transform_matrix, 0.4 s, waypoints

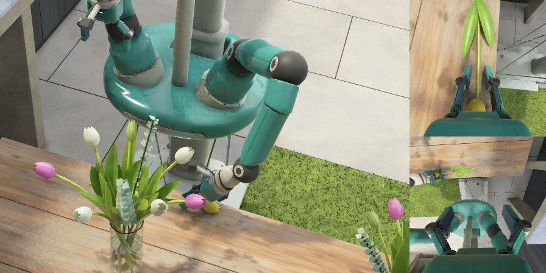R 430 -86 1232, 0 0 -100, 0 -100 0, 96. L 448 163 774, 5 -64 -77, -100 -7 0, 26. Camera 1631 457 2230, -70 -16 -70, -30 95 9
right matrix: 1.000 0.000 -0.001 0.430 0.000 -1.000 0.000 -0.086 -0.001 0.000 -1.000 1.232; gripper: 0.096
left matrix: 0.050 -0.998 0.047 0.448 -0.765 -0.068 -0.641 0.163 0.643 -0.003 -0.766 0.774; gripper: 0.026

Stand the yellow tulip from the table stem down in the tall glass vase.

left matrix: 0.051 -0.998 0.047 0.448 -0.765 -0.069 -0.640 0.162 0.641 -0.004 -0.767 0.773; gripper: 0.007
